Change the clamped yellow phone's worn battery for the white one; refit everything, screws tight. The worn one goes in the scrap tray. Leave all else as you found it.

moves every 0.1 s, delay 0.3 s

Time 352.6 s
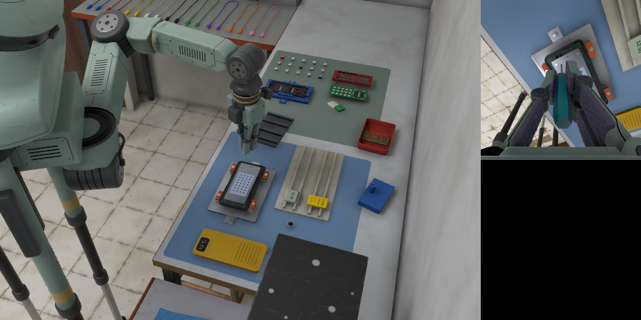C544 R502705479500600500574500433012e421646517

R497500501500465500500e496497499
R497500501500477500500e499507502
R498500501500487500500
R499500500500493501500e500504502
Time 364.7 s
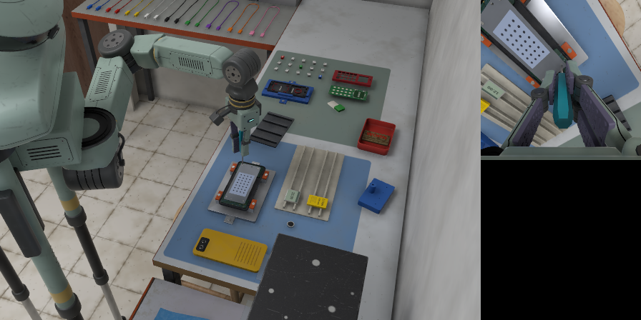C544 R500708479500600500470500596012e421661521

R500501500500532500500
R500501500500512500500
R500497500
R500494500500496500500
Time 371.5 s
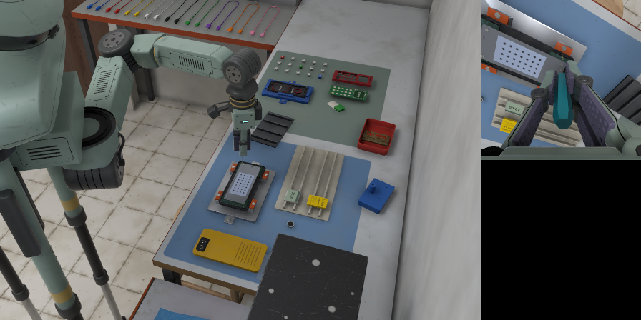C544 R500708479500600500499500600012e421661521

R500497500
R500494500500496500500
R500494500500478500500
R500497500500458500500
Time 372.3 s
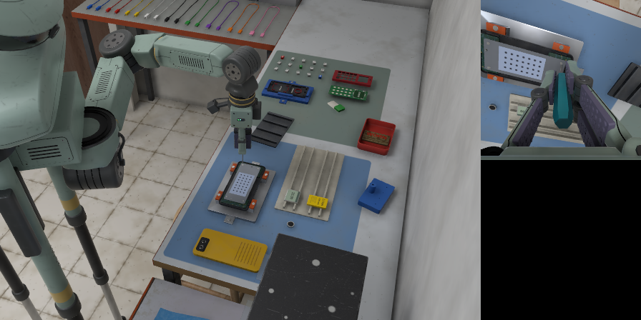C544 R500707479500600500487500599012e421660520

R500500500500445500500e497488497
R500500500500446500500
R500500500500445500500
R500500501500447500500
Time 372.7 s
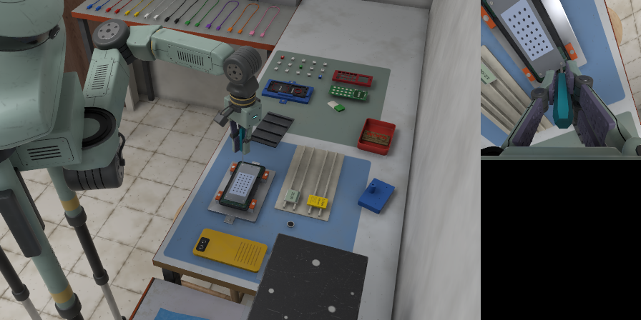C544 R501707479500600500427500568012e420653519

R500500500500446500500e499495498
R500500500500446500500
R500501500500447500500e500503501
R500500500500446500500e499501501
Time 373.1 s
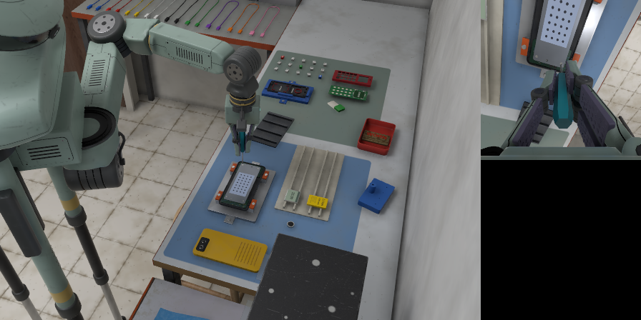C544 R500707479500600500400500494012e418647517

R500500500500445500500e500507503
R500500501500445500500
R500501500500445500500e499500500
R499500500500445500500e499500500
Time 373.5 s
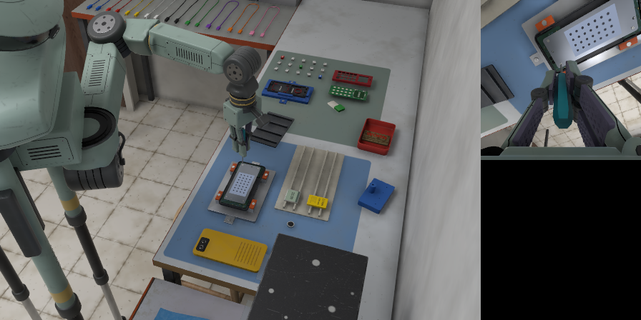C544 R500707479500600500434500425012e418647517

R500500500500445500500e501504501
R500500501500445500500e500501500
R500501500500445500500e499497499
R499501500500446500500e499495498
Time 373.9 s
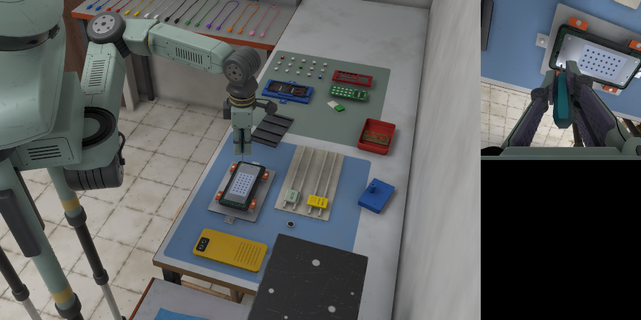C544 R500707480500600500507500400012e418647517

R499500500500445500500e500503501
R500500500500450500500
R500502499500468500500e500495498
R500503499
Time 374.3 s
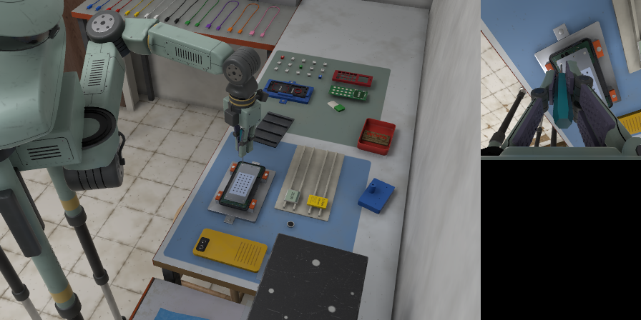C544 R500707480500600500583500444012e418647517

R499502500500498500500
R499501502
R500501501
R502501499
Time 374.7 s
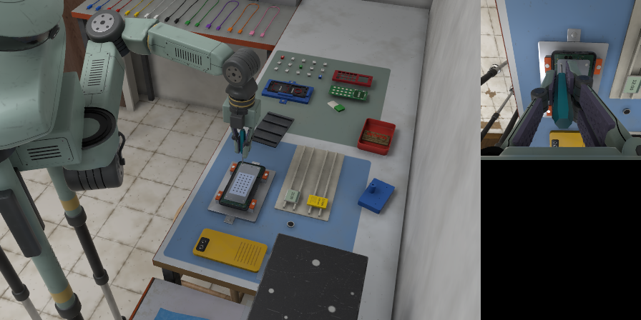C544 R500708479500600500595500470012e418646517

R501501500
R500501502
R501501501
R502500499
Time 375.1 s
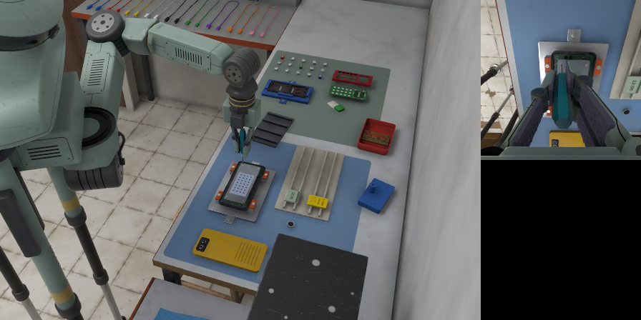C544 R500708479500600500595500470012e418646516

R501501499
R500501500
hold
hold
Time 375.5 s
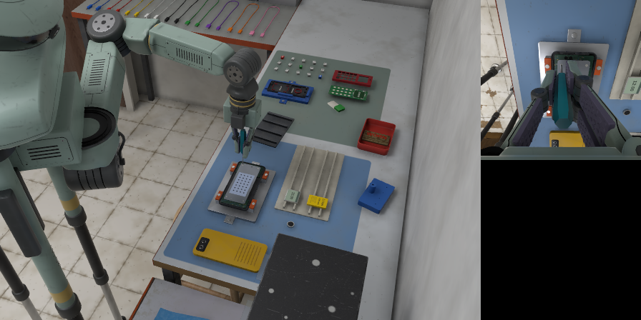C544 R500708479499600500595501470012e418646517

R500501500500522500500
R500501500500544500500
R500501500500553500500
R500501500500554500500
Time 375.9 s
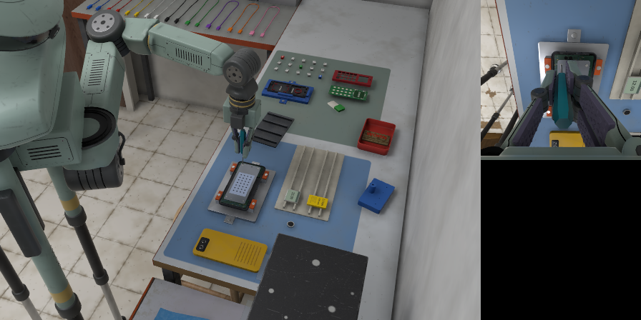C544 R500708480500600500594500467012e418646517

R500501500500555500500e506524506
R500501500500555500500
R500501500499555500500
R500501500499555500500e503515503
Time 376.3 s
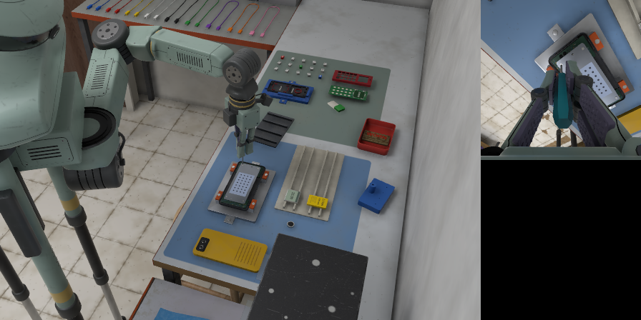C544 R500708479500600500536500407012e420656520

R501501500500554500500e501500500
R500501500500554500500
R500501500500554500500e501506501
R500501500500555500500e499499500
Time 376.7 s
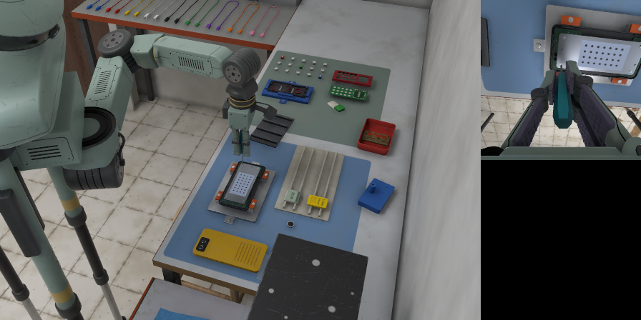C544 R500708480500600500467500405012e421662521

R500501500501555500500
R500501499501554500500e500498500
R500501500500554500500e500496499
R500501500500554500500
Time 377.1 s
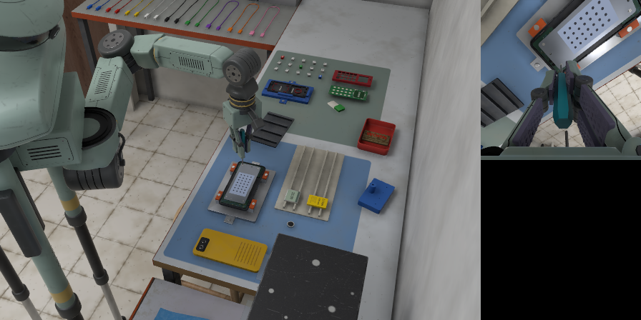C544 R500708479500600500406500466012e421662521

R500501500500554500500e500497499
R500501500501554500500e500496499
R500501500501554500500
R500501500501556500500e501500500
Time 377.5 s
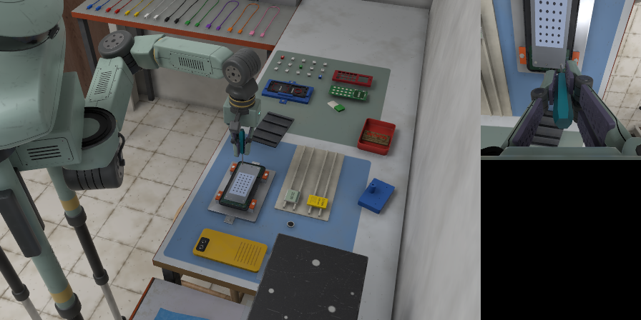C544 R500708479500600500406501534012e421662521

R500501500500554500500e498497500
R500501500500554500500
R500501500500554500500
R500501500500551500500
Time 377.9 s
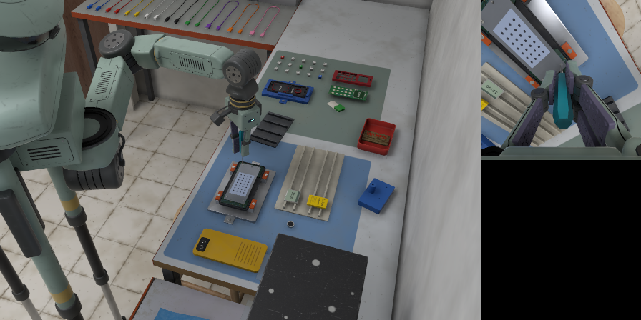C544 R500708479500600500459500591012e422662521

R500501500500533500500
hold
R500497500500502500500
R500494500500497500500
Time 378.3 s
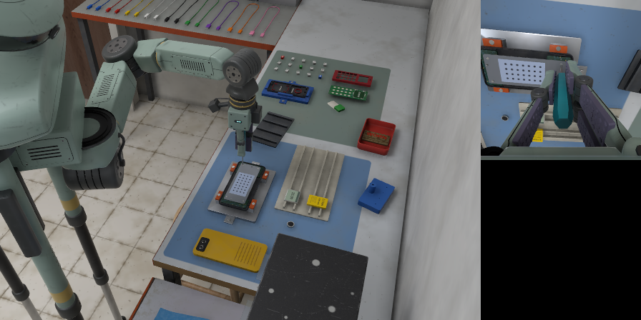C544 R500708479500600500531500595012e423666521

R500494500500478500500
R500497500500457500500
R500500500500446500500
R500501500500444500500e494479496
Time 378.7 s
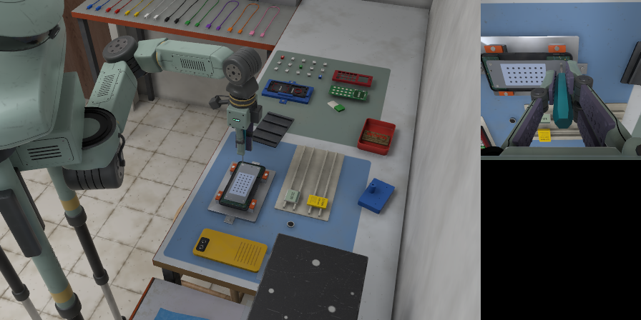C544 R500707479500600500530500595012e423666521

R500501500500444500500
R501500500500444499500
R501500500500445499500
R500500500500444500500e496487497
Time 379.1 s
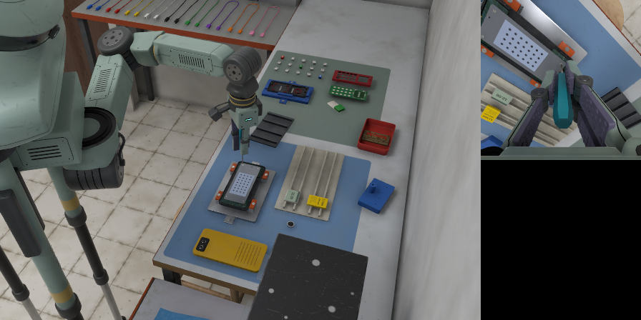C544 R500707479499600500447500585012e421657520

R500500501500444500500
R500501501500445500500
R500500500500444500500e496485495
R500500500499445500500e498497499
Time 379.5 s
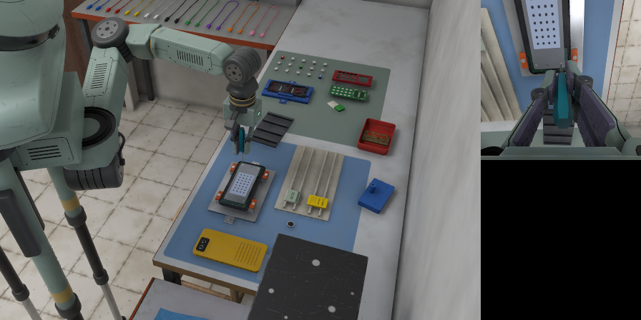C544 R501707479500600500402500520012e419650518

R500500500499444500500e499500500
R500501501500445500500e500504501
R500501500501446500500
R500501500500449500500e500503501
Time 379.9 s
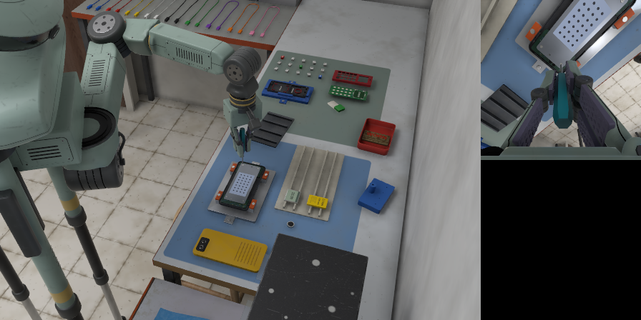C544 R500707479500600499413500451012e418647517

R499501500500466500500e500507503
R499503500
R500503501500498500500
R502501501
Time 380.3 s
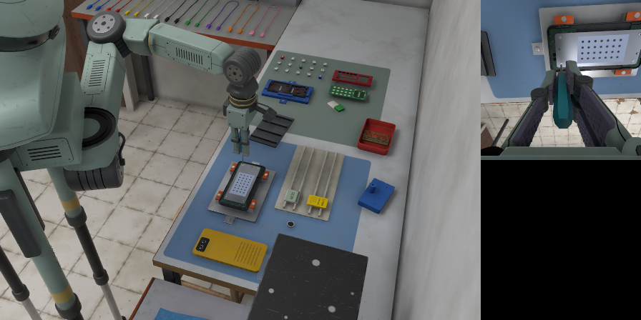C544 R500708479500600500469500405012e418647517

R501501500
R499501499
R500500499
R502500500
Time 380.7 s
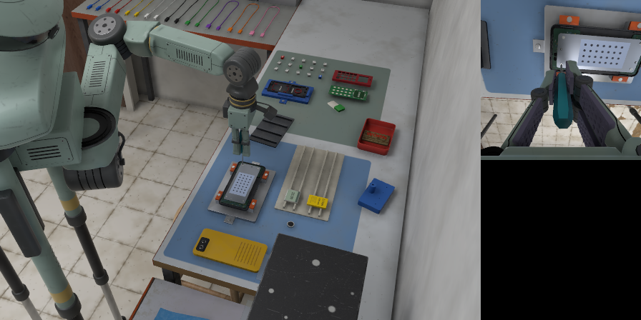C544 R500708480500600499474499403012e418649518

R501500500
R499500498
R499501499
R500501500
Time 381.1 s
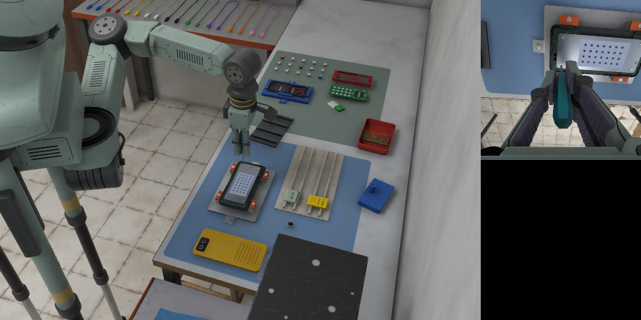C544 R500708480499600500474499403012e419649517

hold
hold
R500501500500521500500
R500501500500541500500
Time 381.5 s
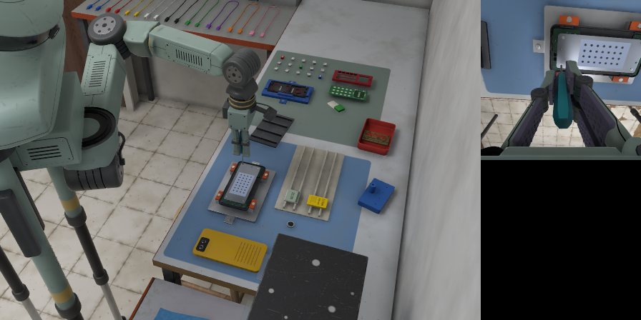C544 R500708480500600500474500404012e418649517

R500501500500550500500
R500501500500551500500
R500501500500552500500
R500501500500553500500
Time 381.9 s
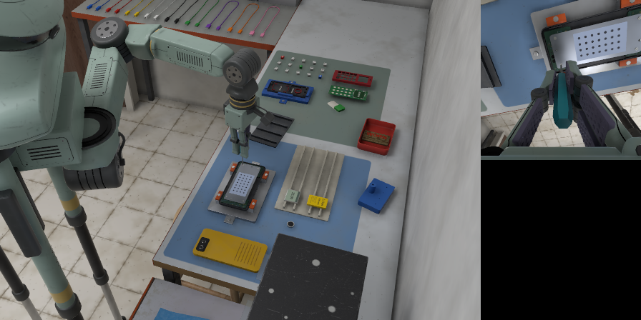C544 R500708479500600500440500420012e419652518

R500501500500551500500
R500501500500548500500e501502500
R500501500500530500500e499492498
R500501500500512500500
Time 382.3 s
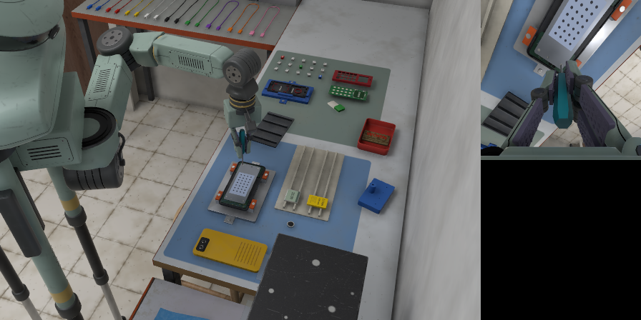C544 R500708479500600500402500482012e421660520

hold
hold
R500501500500511500500
R500501500500521500500
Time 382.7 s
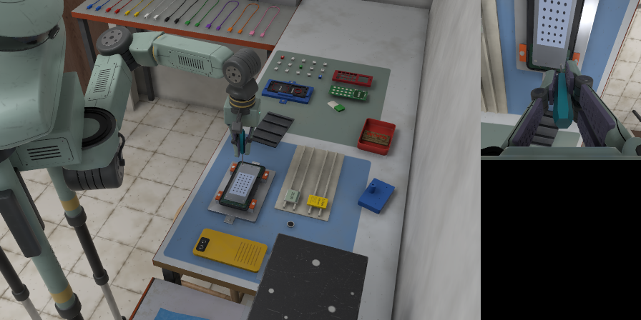C544 R500708479500600500402500519012e421659520

R500501500500517500500
R500501500500508500500
hold
hold
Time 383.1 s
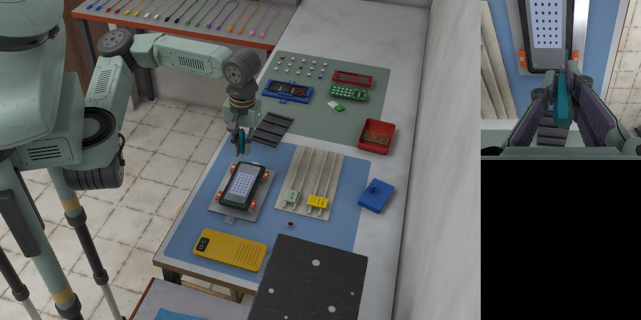C544 R500708479500600500407500536012e421661521

R501496500
R503491499
R513487497500501500500
R525488494500502500500
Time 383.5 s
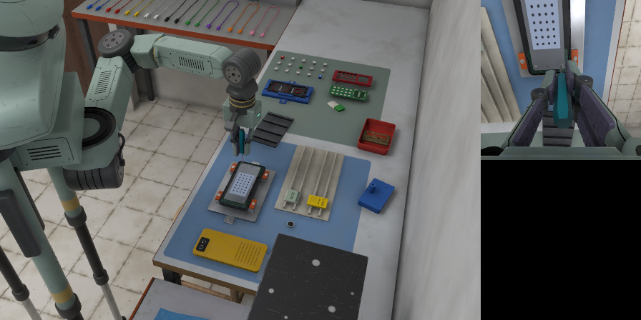C544 R500708479500600500408500539012e421661521

R540492491501503500500
R550495488501504500500
R555498487500505500500
R555499487500505499500
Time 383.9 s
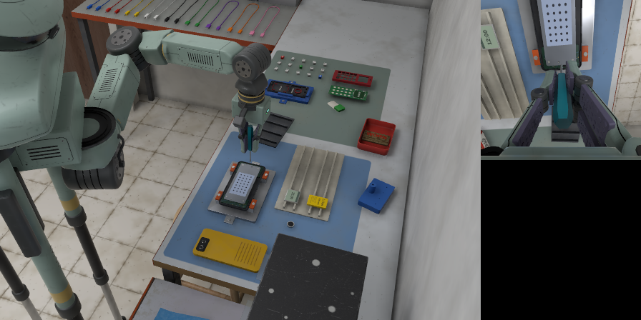C544 R510704477499600500409500542012e432658519

R555500487500505499500
R556500487500505499500
R555500488500505499500
R557500487501505499500
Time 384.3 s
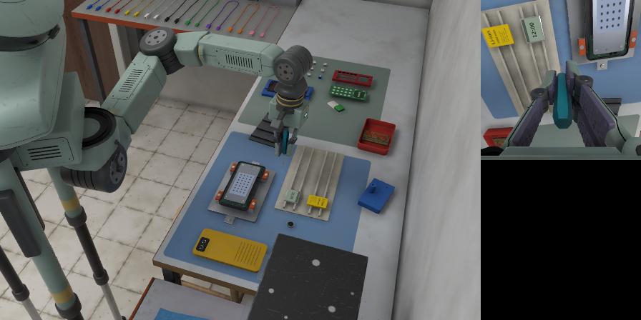C544 R531703472499600499412499547012e450657515

R555500487501505499500
R555500487500505499500
R555501488500505499500
R552502489500505499500
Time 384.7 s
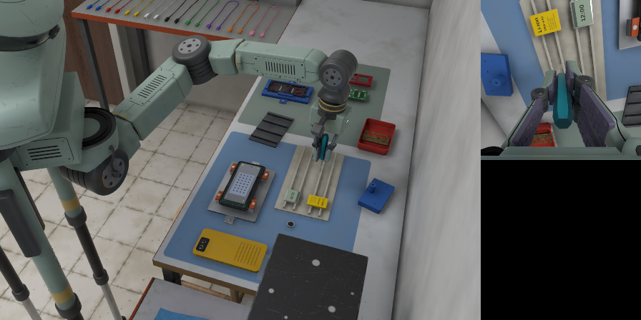C544 R554703466498600500416498554012e471657503

R545502490501504499500
R535502492501503499500
R523503495
R514503498500501499500
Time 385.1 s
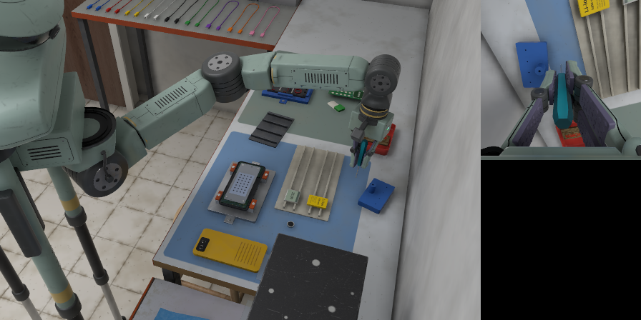C544 R579703461497600499420498560012e493658481

R507502500
hold
hold
hold
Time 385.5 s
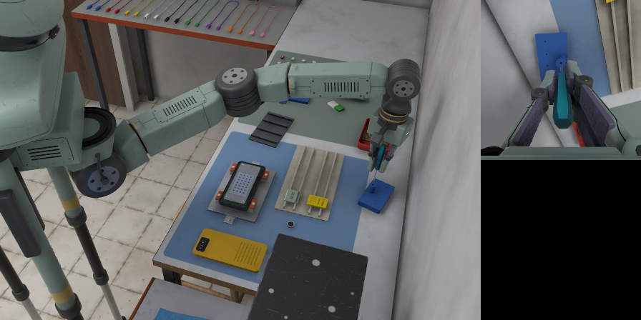C544 R586704459498600499422499562012e499659472

hold
R499503500
R499507500
R499509500
R500509500
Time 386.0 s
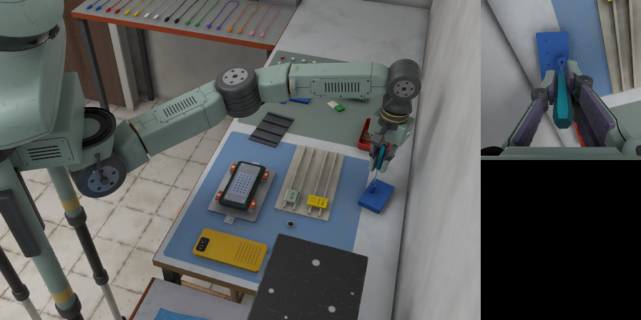C544 R586704459498600499422499562012e499659473

R500508500
R500506500
R500504500
hold
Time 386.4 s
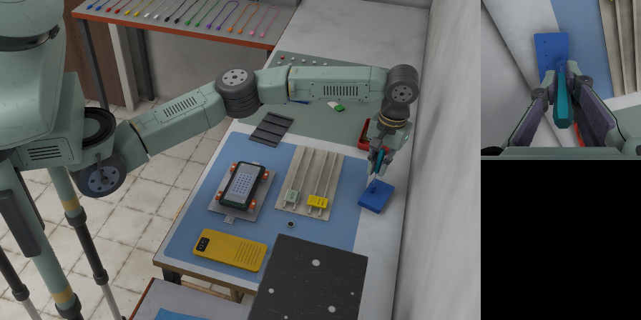C544 R585708459498600499422499562012e498661474

hold
hold
R500503500
R500507500
R500512500
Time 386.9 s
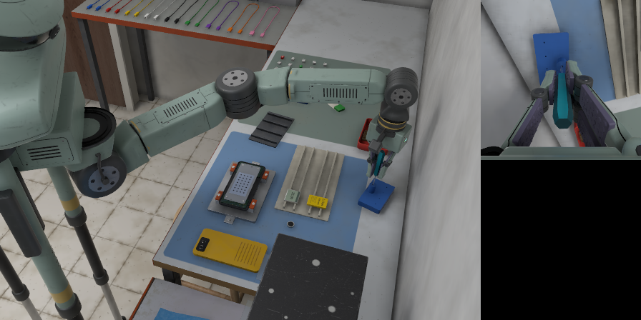C544 R585709459498600499422499562012e498661474

R500515501
R500513501
R500509500
R500504499501500499500
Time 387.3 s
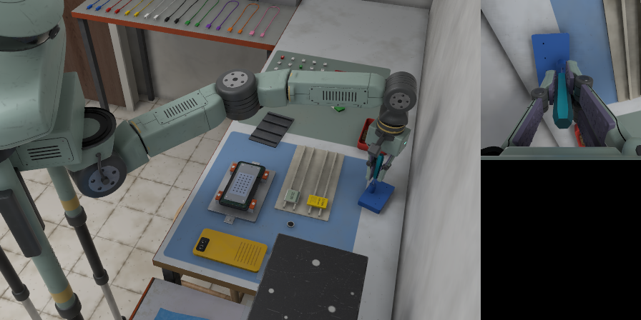C544 R585714459498600499422499562012e498663475

hold
R500500500500500500500
hold
hold
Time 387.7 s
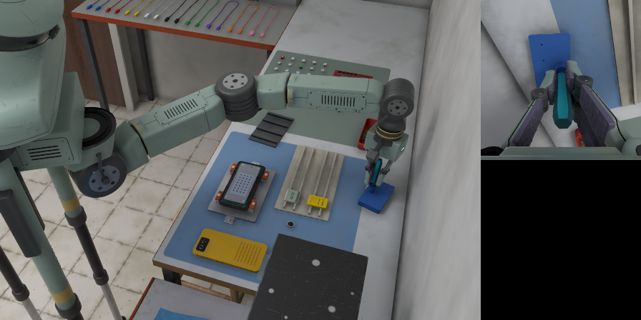C544 R585716459499600500422499562012e498665476

R500500500500500500524
hold
hold
hold
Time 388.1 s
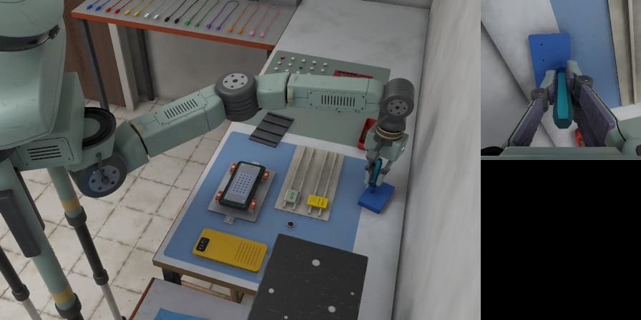C544 R585716459499600500422499562012e498665476

hold
hold
hold
hold
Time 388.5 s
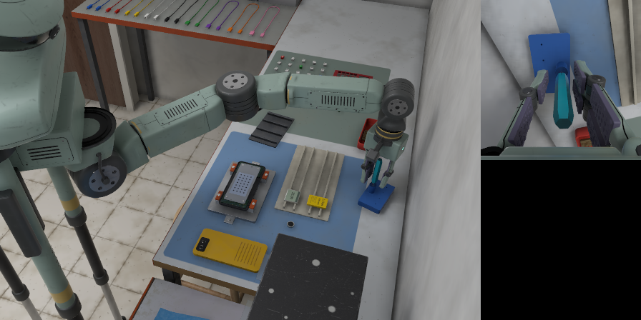C544 R585716459499600500422499562036e498665476

R496498495
R492497490
R486494482
R482492478
R484488479
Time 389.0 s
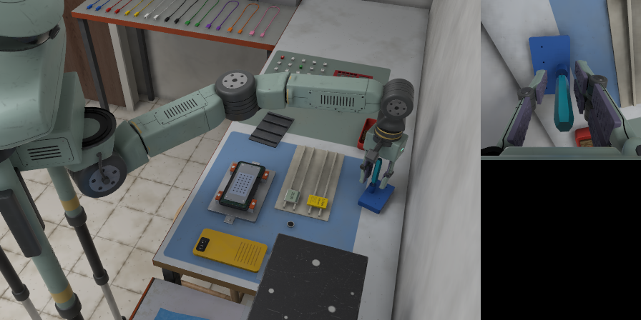C544 R584716458499600500422499562036e497664477

R487482485500499500500
R485472486500496500500
R479464485500492500540
R469463482500484500540
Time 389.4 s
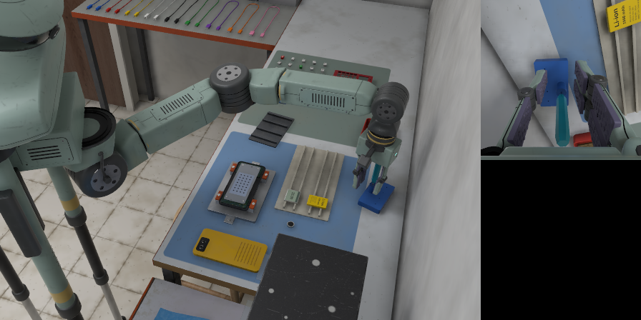C544 R578712450499600500421499562036e494662481

R460469480500477501540
R453479479499471501540
R450489479499467501540
R447496479500464501540
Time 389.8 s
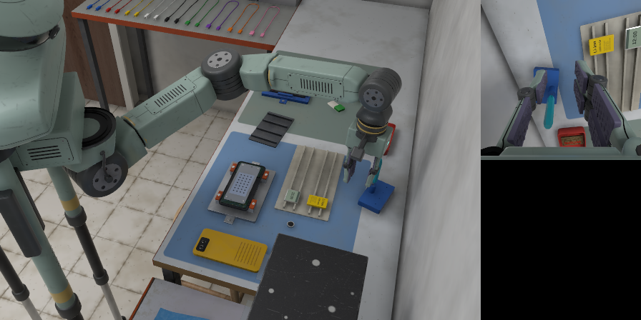C544 R565696442500600500410500543036e488652486

R446499480500463501540
R446500480500463501540
R445500479499462501538e479490513
R446500479499463500500e482496512
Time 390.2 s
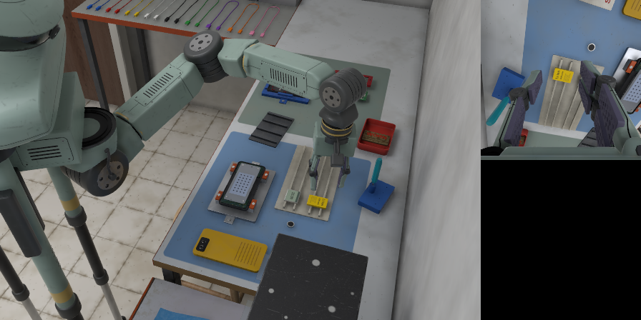C544 R543693433500600501400500495058e478646494

R445501480499463501500e486501511
R447502481499464501500e489500508
R447507480499464501500e492503507
R452517481499466501500e496506505
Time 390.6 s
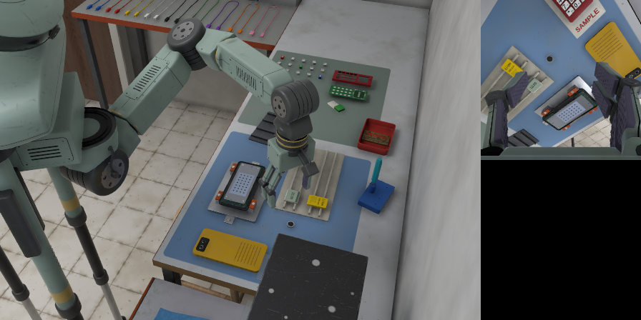C544 R523693426501600501414501450089e471643498

R457529483499470501500e498506504
R467540487500477501500e508519504
R478546492500485501500e512526504
R488543495499491501500
